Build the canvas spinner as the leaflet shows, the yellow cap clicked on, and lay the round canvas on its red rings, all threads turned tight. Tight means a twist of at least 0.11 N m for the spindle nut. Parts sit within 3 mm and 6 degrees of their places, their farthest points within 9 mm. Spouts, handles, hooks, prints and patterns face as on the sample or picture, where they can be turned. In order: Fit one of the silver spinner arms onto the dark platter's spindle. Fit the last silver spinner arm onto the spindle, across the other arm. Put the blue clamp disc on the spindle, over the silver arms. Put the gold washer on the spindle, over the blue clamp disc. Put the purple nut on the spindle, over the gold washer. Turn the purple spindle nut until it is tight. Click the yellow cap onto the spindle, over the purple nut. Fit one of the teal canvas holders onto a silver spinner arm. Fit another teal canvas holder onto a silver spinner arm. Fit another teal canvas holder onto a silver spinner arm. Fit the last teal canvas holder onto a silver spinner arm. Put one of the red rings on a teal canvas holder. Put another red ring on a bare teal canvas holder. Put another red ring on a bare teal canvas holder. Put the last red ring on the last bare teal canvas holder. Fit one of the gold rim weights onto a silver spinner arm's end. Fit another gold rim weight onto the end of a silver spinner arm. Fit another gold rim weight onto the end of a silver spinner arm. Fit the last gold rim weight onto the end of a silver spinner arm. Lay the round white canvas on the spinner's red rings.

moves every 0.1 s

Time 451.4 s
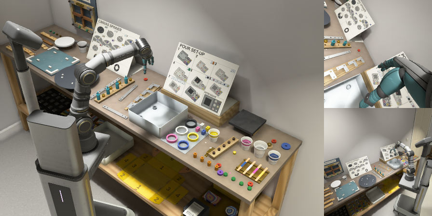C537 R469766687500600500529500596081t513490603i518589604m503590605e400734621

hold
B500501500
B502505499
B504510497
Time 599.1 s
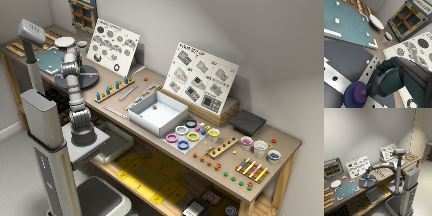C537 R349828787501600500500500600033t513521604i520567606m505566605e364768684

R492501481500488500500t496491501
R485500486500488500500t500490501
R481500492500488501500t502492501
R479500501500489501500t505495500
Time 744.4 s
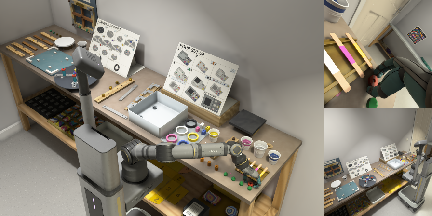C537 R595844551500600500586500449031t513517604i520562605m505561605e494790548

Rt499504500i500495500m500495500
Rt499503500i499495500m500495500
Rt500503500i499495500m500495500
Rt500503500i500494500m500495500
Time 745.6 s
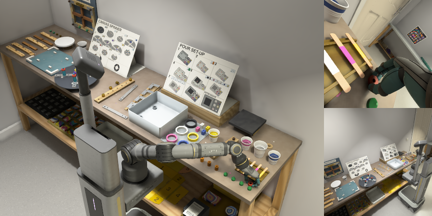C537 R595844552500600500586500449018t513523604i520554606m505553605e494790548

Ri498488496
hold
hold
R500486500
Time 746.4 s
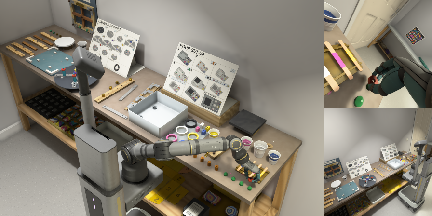C537 R593832548500600500586500449018t512523604i521553606m505553605e491786549

R484479484m500495498
R491491490
R497496496
hold
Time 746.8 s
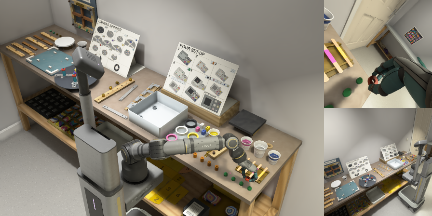C537 R589826544500600500586500449018t512523604i521553606m505553605e487784547

hold
R500500501
hold
B500504500
B499510500
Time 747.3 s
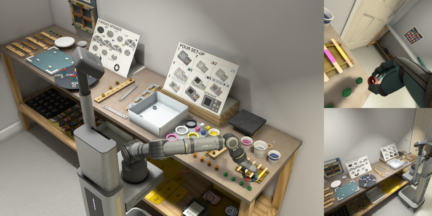C537 R588826544500600500586501449018t512523604i521553606m505553605e486784547

B499517500
B498524500
B498532500
B497538500
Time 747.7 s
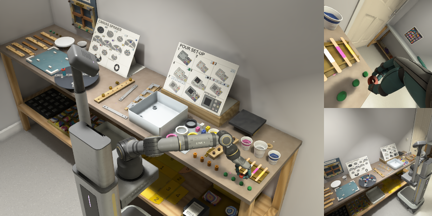C537 R581827550499600500586501449018t512523604i521553606m505553605e479784553

B497544500
B496550500
B496555500
B496559500
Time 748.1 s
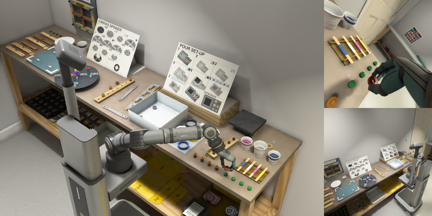C537 R564826562500600500586501449018t512523604i521553606m505553605e462784566

B495563501
B495567501
B495570500
B495572500
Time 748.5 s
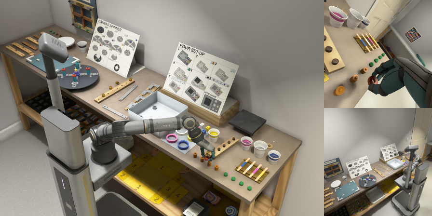C537 R541826579500600500586500449018t512523604i521553606m505553605e439784583

B494573500
B494574500
B495574500
B495573500
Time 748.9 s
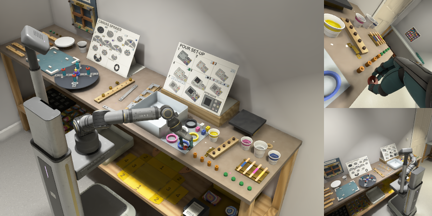C537 R516826598500600500586500449018t512523604i521553606m505553605e414784601

B495571500
B495568500
B495566500
B495562500
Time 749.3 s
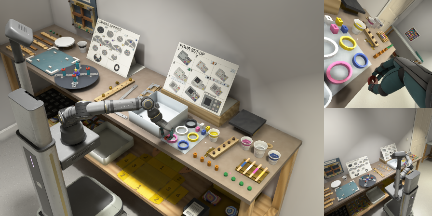C537 R492826616500600500586500449018t512523604i521553606m505553605e390784619

B496558500
B496553501
B497548501
B497542500
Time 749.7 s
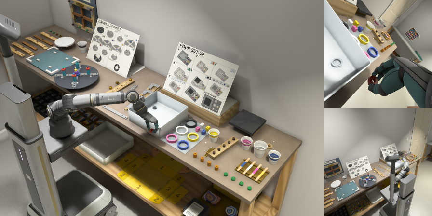C537 R475826629500600500586500449018t512523604i521553606m505553605e372784633

B497535500
B498529500
B499522500
B499515500
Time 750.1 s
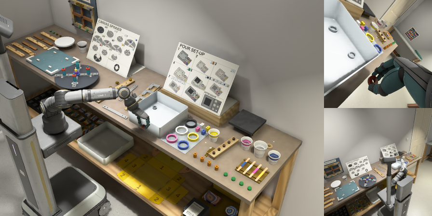C537 R463826638500600500586500449018t512523604i521553606m505553605e361784641

B499507500
hold
hold
hold
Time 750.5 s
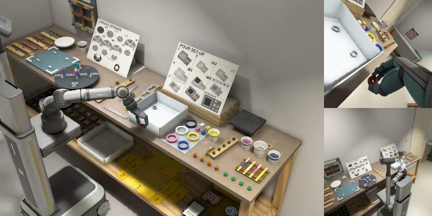C537 R461826639500600500586500449018t512523604i521553606m505553605e360784641

hold
hold
Re501507494
Re502514488
Re504519485
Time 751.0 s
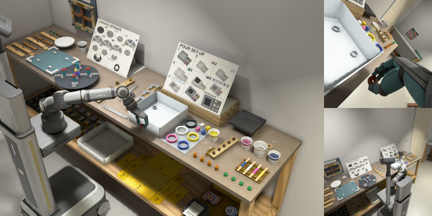C537 R461826639500600500586500449018t512523604i521553606m505553605e360786640

R497497504500499500500e501516487
R490489512500496500500e493505491
R480484523500493500500e483493494
R469484535500489500500e473486494
